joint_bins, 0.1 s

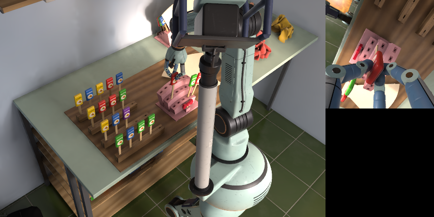R joints 11 -3 122 6 53 -16, 335 -51 253, 0 6 -100, 100 2 0, 5, tips 0 -20 146, 5 3 146, -6 3 146. Torso joints 271. Base. Camera -436 800 1242, 48 -50 -73, -67 -74 6

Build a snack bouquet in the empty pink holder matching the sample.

138 132 128 130 125 117 11 128 128 128 128 128 128 128 128 128 128 128 128 128
